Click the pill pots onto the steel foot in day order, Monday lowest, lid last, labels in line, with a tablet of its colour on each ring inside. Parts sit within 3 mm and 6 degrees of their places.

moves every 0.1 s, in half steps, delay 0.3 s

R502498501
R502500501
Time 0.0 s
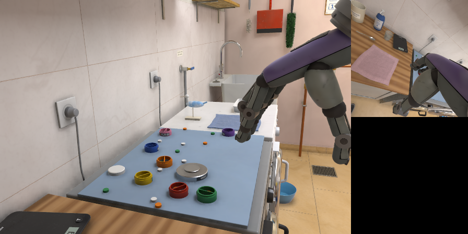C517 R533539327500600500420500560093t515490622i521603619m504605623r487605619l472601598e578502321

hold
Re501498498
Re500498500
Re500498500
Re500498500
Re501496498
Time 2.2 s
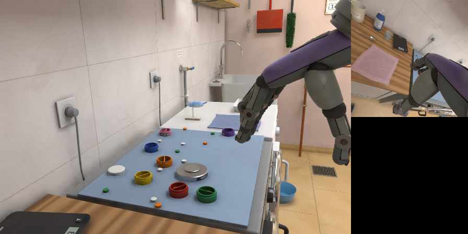C517 R533539327500600500420500560093t515490622i521603619m504605623r487605619l472601598e580497321

Re500498500
hold
hold
hold
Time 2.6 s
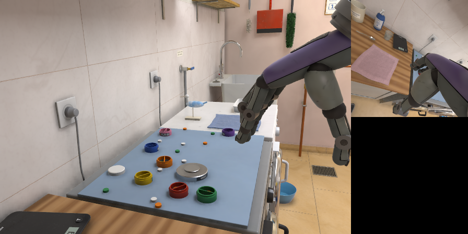C517 R533539327500600500420500560093t515490622i521603619m504605623r487605619l472601598e580497321

hold
B501500500
R502496501 B508498500
B521494500
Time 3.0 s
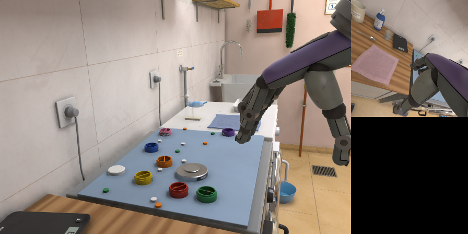C517 R533539327500600500420500560093t515490622i521603619m504605623r487605619l472601598e580497321

B535489500
B545486500
R499500506 B552485500
B554484501
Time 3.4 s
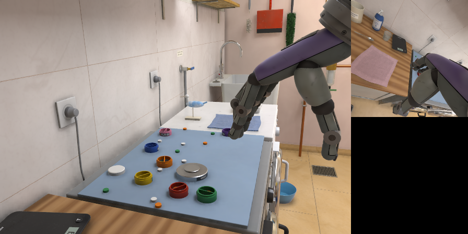C517 R529538334500600500420500560093t515490622i521603619m504605623r487605619l472601598e575497329

B552485501
B547486500
B537489500
B525493500
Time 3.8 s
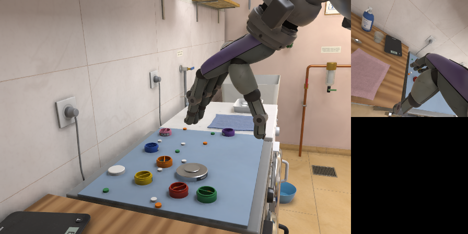C517 R514539354500600500420500560093t515490622i521603619m504605623r487605619l472601598e561497348

B511497500
hold
hold
hold
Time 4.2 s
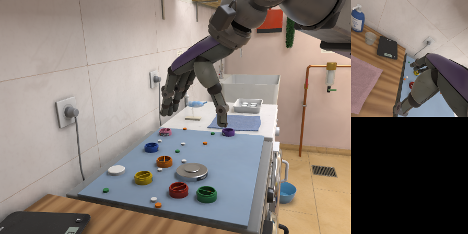C517 R506539363500600500420500560093t515490622i521603619m504605623r487605619l472601598e554497357

hold
hold
Ri501500500r500495501l500499500
Rm501500500r500474502l501486506
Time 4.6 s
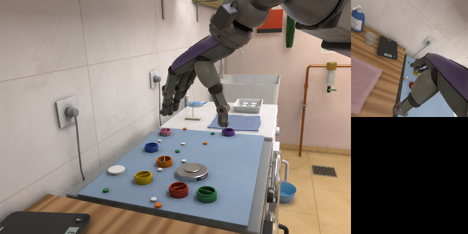C517 R507539363500600500420500560093t515490622i521603619m504605623r487605619l472601598e554497357

Ri502500500m502500500r501442488l504458504
Rm502500500r503437465l508440486
R502498501r504457462l508449469
Rr503483470l506473471
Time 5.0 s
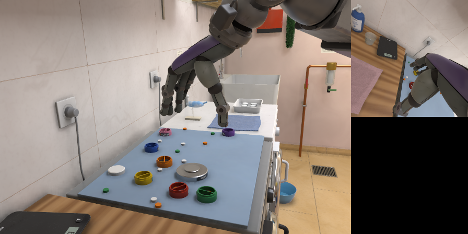C517 R507539363500600500420500560093t515490622i522603619m505605623r487576621l473584605e554497357

Rr501497491l503493484
Rr500499497l502499497
R501502505t500503500i500498501m500497500r500499496l502499496
R502510513500502500500t500507500i500494502m500493500
